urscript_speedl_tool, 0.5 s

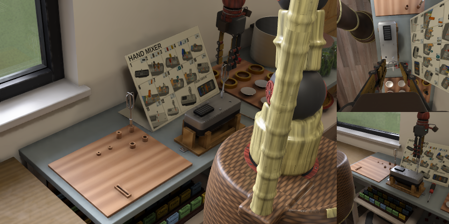R 238 757 1498, 0 100 0, -69 0 72, 43. Base. Camera 1038, 2 55 84, 100 -5 0

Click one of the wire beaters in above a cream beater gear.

speedl(in_tool([-0.007, 0.004, -0.015, 0.00, 0.00, 0.00]), a=5)
rq_move(172)
set_base([0.000, 0.000, 0.000])
